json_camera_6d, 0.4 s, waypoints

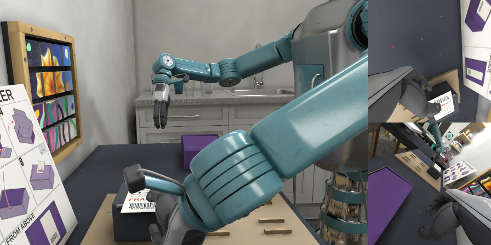R -73 2 1053, 2 98 19, -15 19 -97, 38, tips 15 20 124, 21 73 125, 4 73 125. L -47 141 471, -45 -8 89, -6 -99 -12, 21, tips 15 -21 124, 15 -72 125, 6 -43 75. Base. Camera 322, -2 -98 -18
{"right": {"position": [-0.073, 0.002, 1.053], "rotation": [0.988, 0.011, -0.151, -0.151, 0.190, -0.970], "gripper": 0.038, "thumb": [0.015, 0.020, 0.124], "index": [0.021, 0.073, 0.125], "middle": [0.004, 0.073, 0.125]}, "left": {"position": [-0.047, 0.141, 0.471], "rotation": [-0.891, 0.102, -0.442, -0.057, -0.992, -0.116], "gripper": 0.021, "thumb": [0.015, -0.021, 0.124], "index": [0.015, -0.072, 0.125], "middle": [0.006, -0.043, 0.075]}, "base": [0.000, 0.000, 0.000]}

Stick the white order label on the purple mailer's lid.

{"right": {"position": [-0.073, 0.002, 1.053], "rotation": [0.988, 0.011, -0.152, -0.151, 0.190, -0.970], "gripper": 0.038, "thumb": [0.015, 0.020, 0.124], "index": [0.021, 0.073, 0.125], "middle": [0.004, 0.073, 0.125]}, "left": {"position": [-0.059, 0.144, 0.494], "rotation": [-0.887, 0.109, -0.449, -0.065, -0.992, -0.112], "gripper": 0.013, "thumb": [0.015, -0.028, 0.124], "index": [0.015, -0.066, 0.125], "middle": [0.006, -0.044, 0.074]}, "base": [0.000, 0.000, 0.000]}
